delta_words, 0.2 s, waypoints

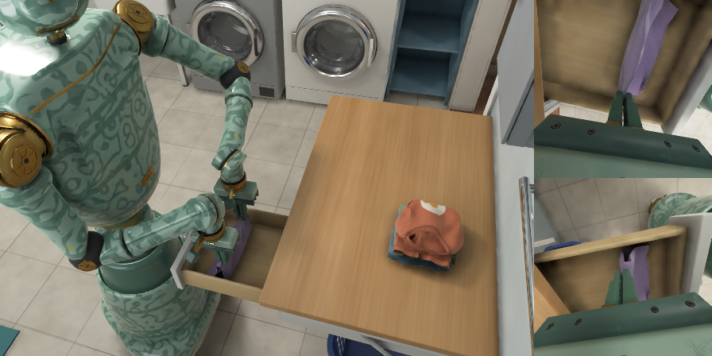R -181 1008 657, 7 100 3, -96 6 28, 3. L -138 1006 795, 5 100 -8, -96 7 29, 4. Base. Camera 1790, -5 73 68, 100 6 0

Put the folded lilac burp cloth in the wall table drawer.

R right 13 down 15 near 3 tipaway 0 close 3 L right 13 down 15 near 3 tipaway 0 close 4 B500500500
